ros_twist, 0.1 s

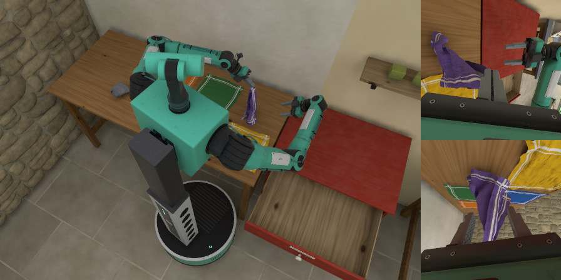R 642 -167 990, -25 76 -60, -89 -43 -18, 56. L 600 26 1101, 27 -65 -71, 1 -74 68, 2. Base. Camera -387 -556 2385, 38 36 -85, 64 -77 -4

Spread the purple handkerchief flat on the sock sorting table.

right_twist: {linear: {x: 0.006, y: -0.012, z: 0.012}, angular: {x: 0.24, y: 0.38, z: -0.31}}
right_gripper: {position: 0.059}
left_twist: {linear: {x: 0.010, y: 0.003, z: 0.137}, angular: {x: -0.02, y: -0.08, z: 0.00}}
left_gripper: {position: 0.000}
cmd_vel: {linear: {x: 0.000, y: 0.000}, angular: {z: 0.00}}
